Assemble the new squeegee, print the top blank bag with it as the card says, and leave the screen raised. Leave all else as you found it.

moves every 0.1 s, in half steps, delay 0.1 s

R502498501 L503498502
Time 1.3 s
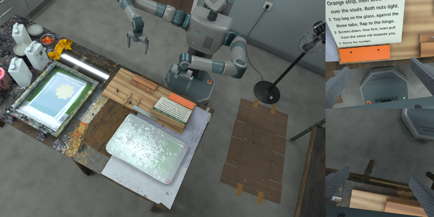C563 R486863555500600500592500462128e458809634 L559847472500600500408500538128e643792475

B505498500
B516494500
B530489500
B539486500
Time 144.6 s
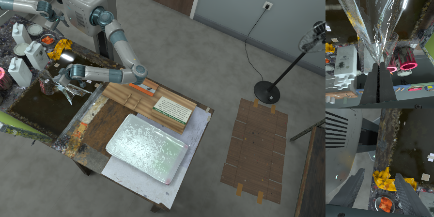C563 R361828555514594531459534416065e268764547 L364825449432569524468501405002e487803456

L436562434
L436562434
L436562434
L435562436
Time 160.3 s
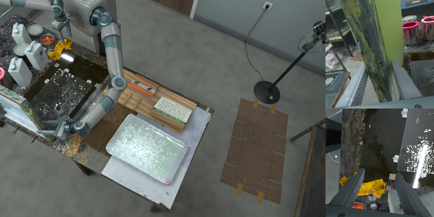C563 R364833544500600501456501410065e279752543 L357840384405530511517518597047e467820451

R483478549538500483500 L543492590459518511500
R484476548537500484500 L544498591457514510500
R486478549535500485500 L546504592457512507500
R491484535525500488500 L546514592455510506500
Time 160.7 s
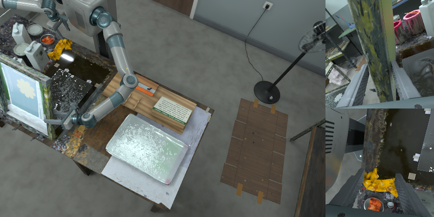C563 R361829552510597523458525413065e270762547 L365839400405528514525542587047e485822459

Re482518509 L544524591453508504500
L542534587453508504500
L542542584456506504497
L540550580456504504500
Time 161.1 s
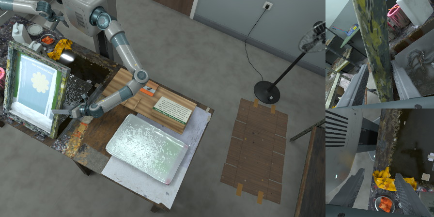C563 R360828555515594531459535416065e267764548 L372845415405530510529565571048e500820468

L539556578456500504497
L537566574454500503500
R501500498 L535570570456498504500
R508504464 L530570559460498502500
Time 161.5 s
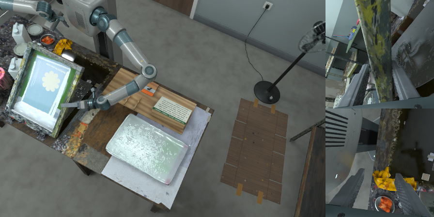C563 R361828555514594531459535416065e267764548 L379857428405530503527582550046e511817477

R514508422 L525562549467496502500e527506531
R513514393 L518548537474498502500e519508522
R504518384 L514534526483498500500e510514517
R487524384497500501500 L508516517490498500500e507512512
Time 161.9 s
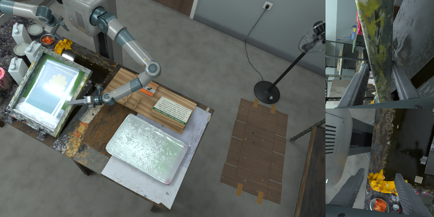C563 R363830542514594532459535416065e272768542 L383868436404528495525591534046e515819482

R474528385 Le502504504
R466532387494500501500
R465534391 L501494506
R470542412
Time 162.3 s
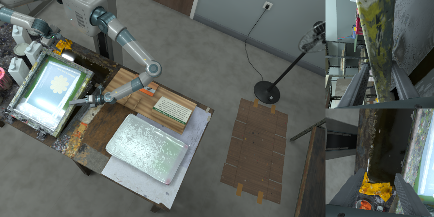C563 R359835521514594531459534416065e273774539 L383870437404528493524592531046e516819482

R481554439 L501494506
R494568477
R504576505
R506564519
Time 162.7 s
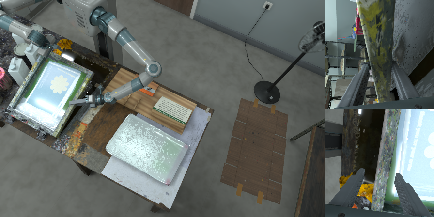C563 R356845511514594531459534415065e274782537 L383870437404528493524592531046e516819482

R505544518
R502520511
R501508506
hold
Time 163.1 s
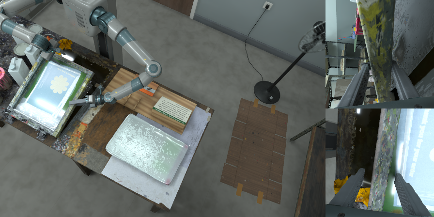C563 R357852513514594530459533415065e274785536 L383870437404528493525592531046e516819482

R499498504500500500460
R499498504500500500460
R499498504500500500469
hold
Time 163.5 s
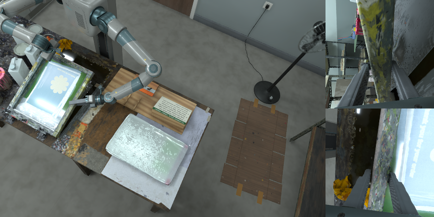C563 R357852513514594530459533415032e274785536 L383870437404528493525592531046e516819482

hold
hold
L499496504500500500500
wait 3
L501496503500500500524
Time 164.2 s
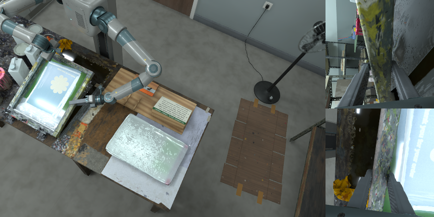C563 R357853513514594530459533415032e274785536 L383870437404528493524592531046e516820483

hold
R499496504500500500500
hold
L514496505501500498500
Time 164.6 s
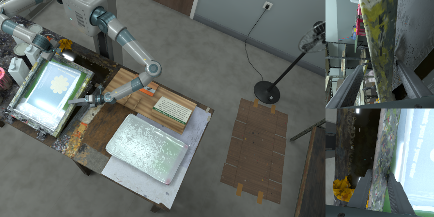C563 R357853514514595530459533415032e274786536 L383870437404527493524592531070e516820482

L543486508503500499500
L571476510e529412510
L583472513e521374497
L580472511500500500530e503354485
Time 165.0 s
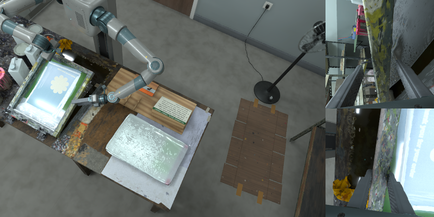C563 R357853514514594530459533415032e274785536 L393867438404528494525591532070e520807484

R501506506497500501500 L581480516500494490500e488336482
R503520509495500504500 L587490521501486477500e488332499
R504536515492500504500 L601498530504478466500e490336518
R506562519485500507500 L615504540507474458500e496344541
